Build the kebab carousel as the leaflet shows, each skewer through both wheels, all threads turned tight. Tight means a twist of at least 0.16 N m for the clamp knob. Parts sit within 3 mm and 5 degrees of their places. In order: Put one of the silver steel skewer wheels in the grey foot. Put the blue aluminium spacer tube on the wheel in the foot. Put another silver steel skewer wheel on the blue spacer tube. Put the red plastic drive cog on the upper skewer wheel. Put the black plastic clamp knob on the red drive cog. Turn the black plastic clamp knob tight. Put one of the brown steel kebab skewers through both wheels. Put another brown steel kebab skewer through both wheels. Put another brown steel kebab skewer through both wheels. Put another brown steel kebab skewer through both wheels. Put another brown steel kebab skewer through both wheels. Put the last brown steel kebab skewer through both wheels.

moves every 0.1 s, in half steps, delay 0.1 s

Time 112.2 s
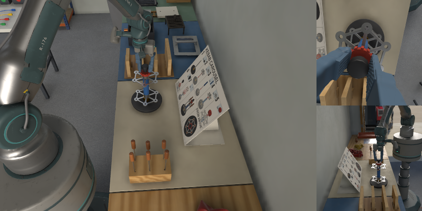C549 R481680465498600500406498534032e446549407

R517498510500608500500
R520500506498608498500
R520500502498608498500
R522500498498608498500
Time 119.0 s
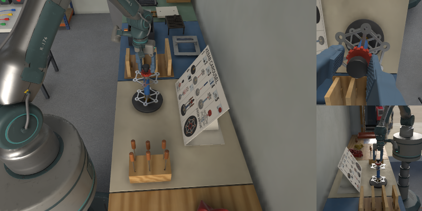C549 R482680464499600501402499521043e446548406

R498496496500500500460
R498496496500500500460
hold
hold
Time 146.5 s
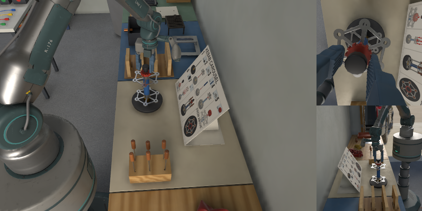C549 R492681464499600501599501489043e451551406

R497496516502392498500
R494496518502382498500
R491496515502380498500
R487498513502380498500
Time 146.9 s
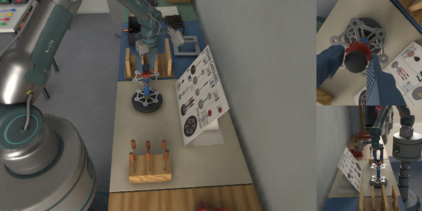C549 R491681468498600501576501565043e450553408

R483498511502380498500
R479496506502380498500
R478496502504382498500
R478496496504382500500
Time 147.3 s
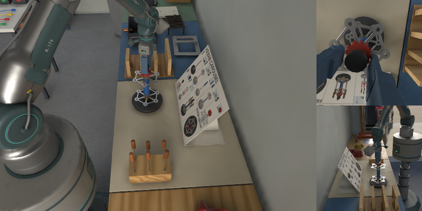C549 R487681470499600501499499600043e448553409

R480496494502380500500
R481496490502380498500
R481498486502380498500
R484496480502382498500
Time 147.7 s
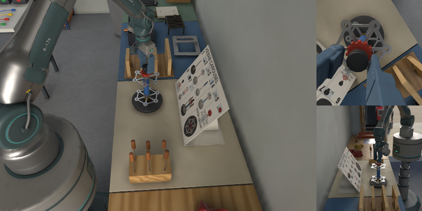C549 R483681469499600501423498564043e446551408

R488498479502382500500
R494498477502380500500
R498498478500380498500
R502496478500380498500
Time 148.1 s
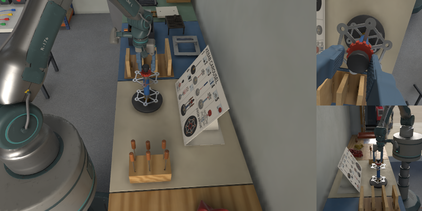C549 R482681465498600501401499483043e446549407

R504496478502380498500
R510498479502382498500
R514498481500382498500
R517498486500380498500
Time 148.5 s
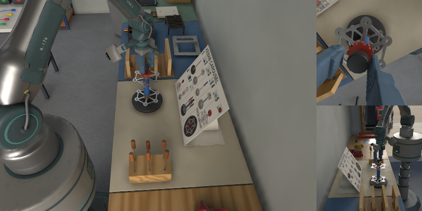C549 R484681461498600501449500414043e447548405

R517498489502384498500
R514498495502402498500
R510496501500426498500
R506498503500458498500
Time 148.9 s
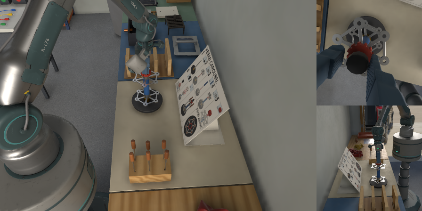C549 R487681460498600501517502402043e449548404

hold
hold
hold
R498496498500502500460
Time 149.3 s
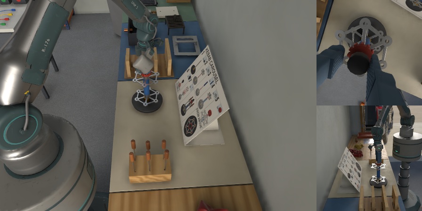C549 R487681461498600501524501403043e449549405

R498496498500500500460
R498496498500500500460
R498496498500500498490
R498496498502500500490
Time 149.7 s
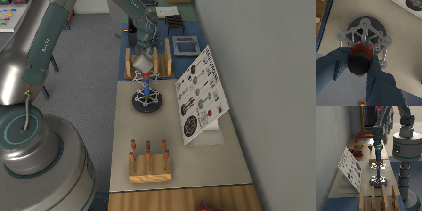C549 R487681461498600500524501403032e449549405

R498496498502500500490
R496496498500510500500
R496496498500524500500
R494496497500536500500
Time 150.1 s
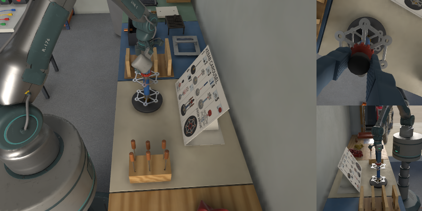C549 R487681461498600501516501401032e449549405

R492496497500540500500
R492496497500540502500
R494496497500540502500
R494496499500540502500
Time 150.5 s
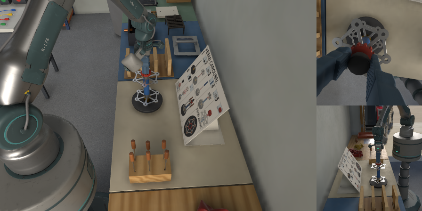C549 R486681461498600501487501401032e448548405

R494496499500540500500
R494496499500540502500
R494496499500540502500
R494496499500540502500
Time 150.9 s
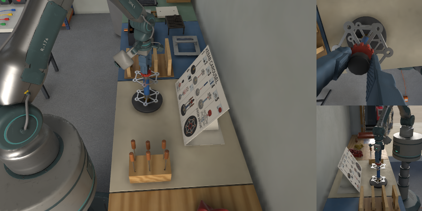C549 R485681461498600501459501409032e448548405

R494496501498540502500
R494496501498540502500
R496496502500538502500
R496496502500538502500
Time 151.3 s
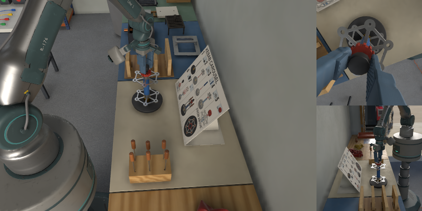C549 R484681462499600502435501424032e447548405

R496496502500540502500
R496496502500540502500
R498496502500540502500
R498496504500540502500
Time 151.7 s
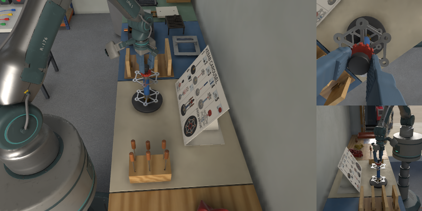C549 R483681463499600502416501446032e446548406

R498496504500540502500
R498496504500538502500
R500496504500538502500
R500496504500540502500
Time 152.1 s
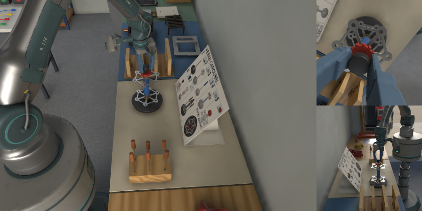C549 R482681464500600502404501473032e446548406

R500496504498540502500
R500494502498538502500
R502494502500538502500
R502496504502540500500
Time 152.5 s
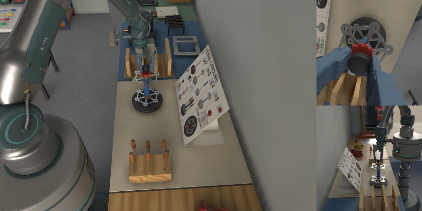C549 R482681465500600500400500501032e446549407

R502494504502540500500
R502494502500540500500
R504494502500538500500
R504494502500538500500
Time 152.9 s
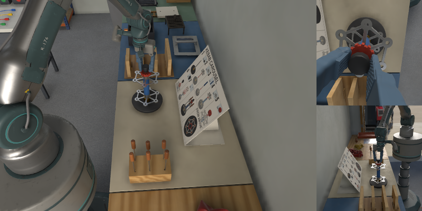C549 R482681466501600500405501530032e446550408

R504494502500540500500
R504494502500540500500
R504494502500538500500
R504494500500538500500
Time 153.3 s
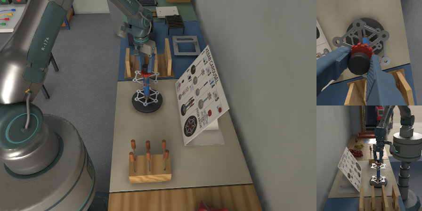C549 R483681467500600499417501556032e446550408

R506494501500540500500
R506494501500540500500
R506494501500540500500
R506494499500540500500
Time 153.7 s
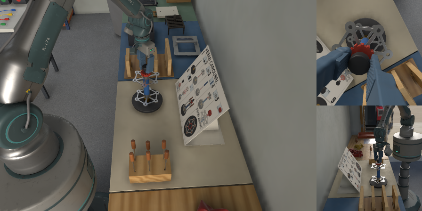C549 R484681468500600498437501578032e447551409

R506494499500538500500
R506494499500538500500
R506494499500540500500
R506494497500540500500
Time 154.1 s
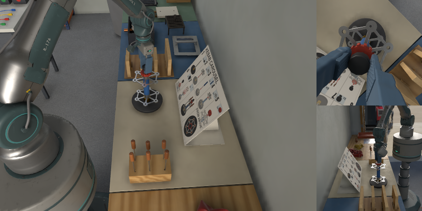C549 R485681468499600498462501592032e447552409

R506494497500540500500
R506494497500540500500
R506494497500538500500
R507494495500538500500
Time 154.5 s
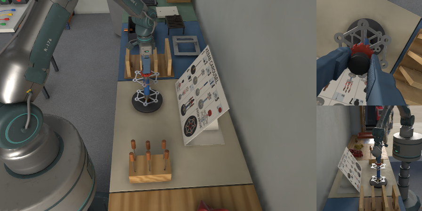C549 R486681469498600499490501600032e448553409

R507494495500540500500
R507494495498540500500
R507494495498540500500
R507494493500538500500
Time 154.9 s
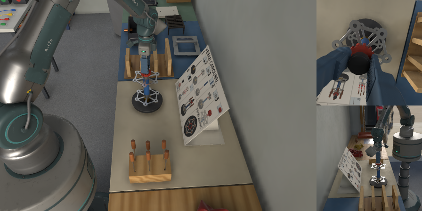C549 R487681469498600499519501598032e449553409

R505494492498538502500
R505494492498540502500
R505494492498542500500
R505494492498534500500
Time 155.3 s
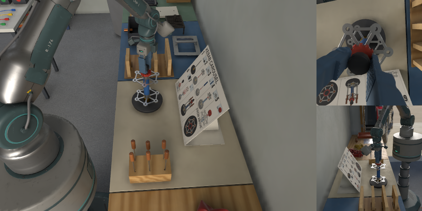C549 R488681468497600500546501589032e450553409

R496496498500488500500
hold
hold
hold
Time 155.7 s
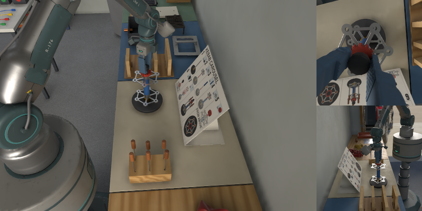C549 R488681468497600500542501591032e449553409

hold
R498496496500502500500
R500496496500514500500
R503496494500526500500
R503496494500534500500
R503496494500530500500
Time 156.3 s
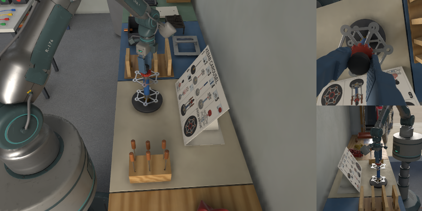C549 R488681468497600500552501585032e450553408

hold
R498496496
hold
hold
R498496496498502500516
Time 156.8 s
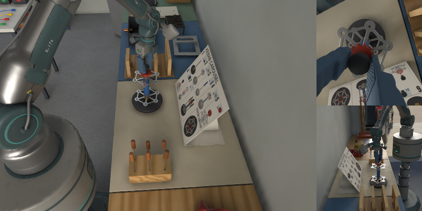C549 R489681468497600500560501580032e450553408

hold
hold
hold
hold
hold
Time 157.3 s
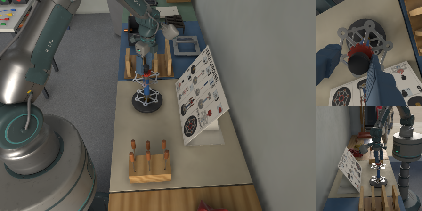C549 R489681468497600500561502579048e450553409

R500488498
R502476500
R502454500
R502438500
R502430500
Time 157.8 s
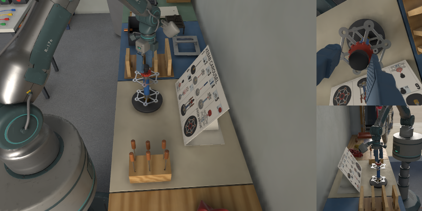C549 R489675468497600500561502579048e448550406

R502436498
R500456496
R500478496
hold
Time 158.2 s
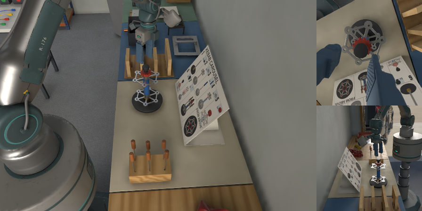C549 R490664468497600500561502579048e446546403

hold
R498498498
hold
R498496498
R498490496e504498502
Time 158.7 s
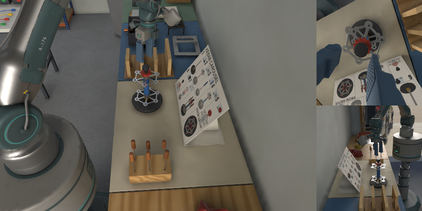C549 R490664469497600499561502579048e446546403

R498478496e504486502
R498464496e504472502
R498454498e504464502
R498444498e502458500
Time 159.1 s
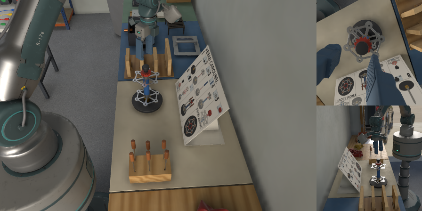C549 R490658469497600500561502579048e446540403

R500444498e502458500
R500450496e504460502
R498456496e506462503
R498456496e504462502
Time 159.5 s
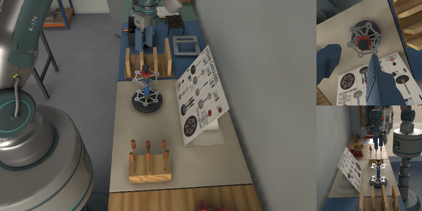C549 R490647469497600500561502579048e446530403

R498454498e504462502
R498454496e504462502
R498454496e504462502
R498456496e506464503
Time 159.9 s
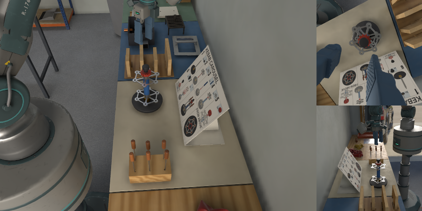C549 R490639469497600500561502579048e446522403

R498458498e506464505
R498456498e506462505
R498452498e504460502
R498454496e504462502
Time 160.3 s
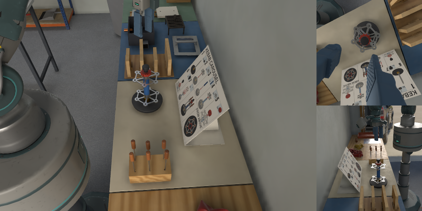C549 R490630469497600500561502579048e446513403

R498464496e506466505
R498478496e507478507
hold
hold
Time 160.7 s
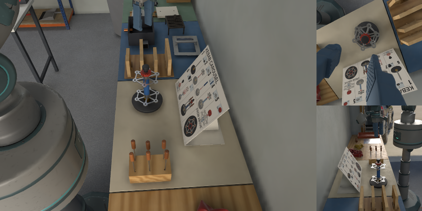C549 R490625469497600499561502579048e446507403

hold
hold
hold
R511498485502492496480
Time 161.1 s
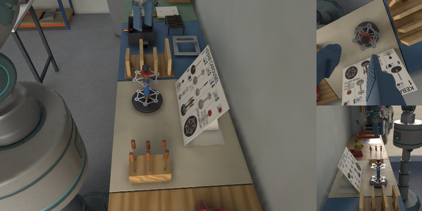C549 R490625469497600500561502579048e446507403

R525504468503482490500
R532516439503472486500
R532530417501468484500
R527540400499464486500
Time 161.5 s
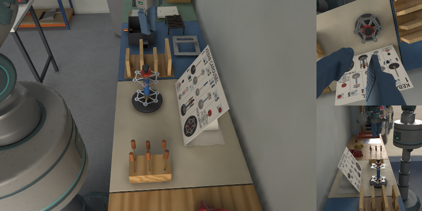C549 R495629458506600502545496589028e447503398

R523544396497464486500
R517546395497464488500
R511548397497464490500
R506548394497462492500
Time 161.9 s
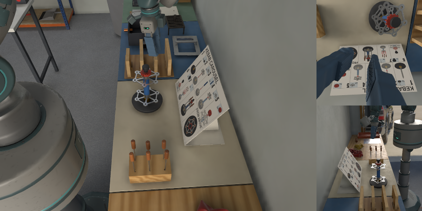C549 R500639437514599503520494598028e450500391

R500550394499462492500
R493552395501462494500
R487554398500462496500
R485554398500462496500
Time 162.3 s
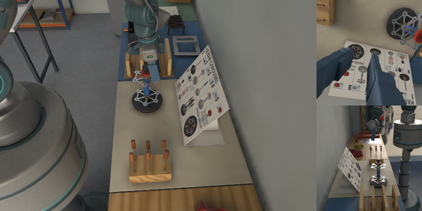C549 R499651416516598508491493599028e457501385

R483552398502464496500
R483550400505466494500
R483550400507468495500
R483550398507472493500
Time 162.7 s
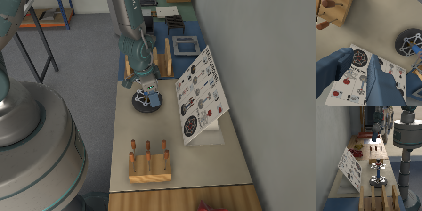C549 R495662395517597516466491593028e468506377

R485552398509474491500
R489550399511476485500
R493546399516478481500
R503538398518480476500
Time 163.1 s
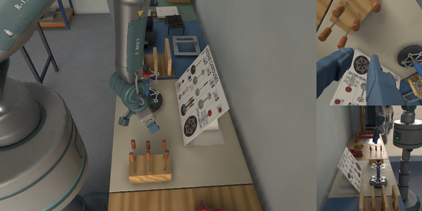C549 R493673375522593529448486584028e486518357

R515532399519484468500
R530518410516484459500
R539506429512484455500
R533494463507484463500
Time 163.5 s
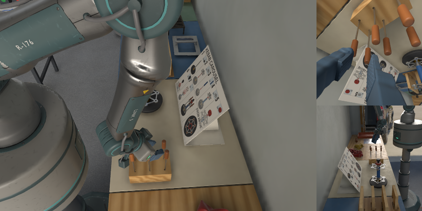C549 R499677356541580544435492575028e495534323

R519492494504486474500
R509492507501492486500
hold
hold
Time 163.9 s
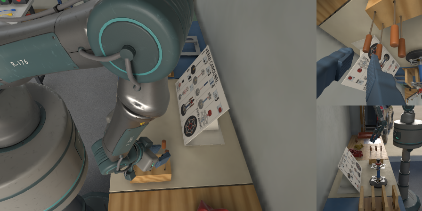C549 R502676356547574548429499571028e495537317

hold
R496498500
hold
R495500506
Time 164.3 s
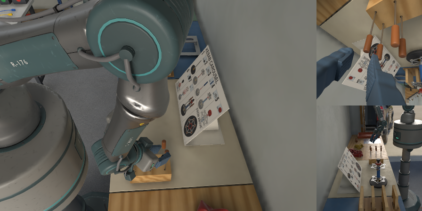C549 R502676355547574548429499571028e495537317

hold
hold
hold
R503506508
R510516519498500500500
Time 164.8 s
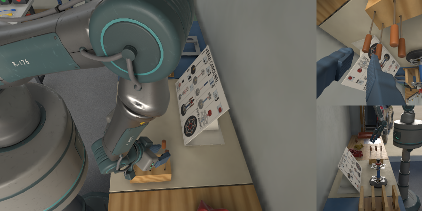C549 R502677356547574548429499571028e496538319

R519528530
R523534534498498498500
R522532528
R516526518498500498500
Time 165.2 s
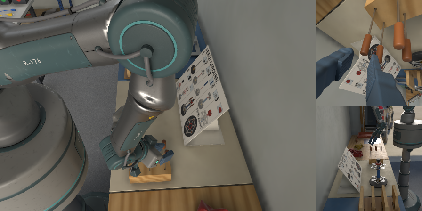C549 R506683362547574548429500570028e500545327

R511522511
R507518509
R505510507
hold
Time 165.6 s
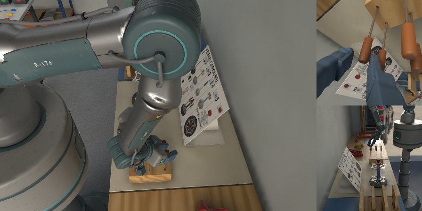C549 R509688364548574547429501571028e502548330

R496498502
hold
R496498500500500500472
hold
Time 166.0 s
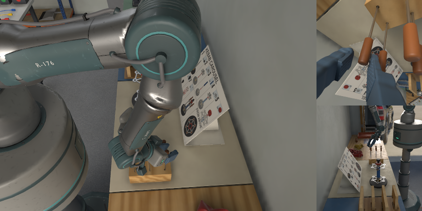C549 R509688364548574547429501570028e502549330

hold
R498496502
hold
hold
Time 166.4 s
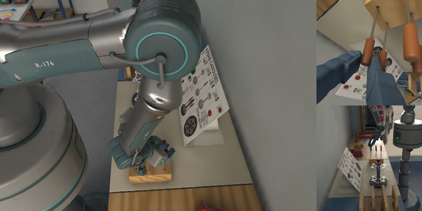C549 R509688364548574547429501570014e502548331

hold
R496478502
R496456502
R496432504
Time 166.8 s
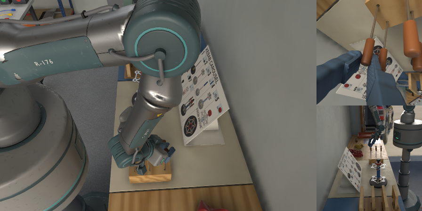C549 R509684364548574547429501571014e500544331

R497420506
R501420510500498500500
R509428517500494500500
R519430536502490500500
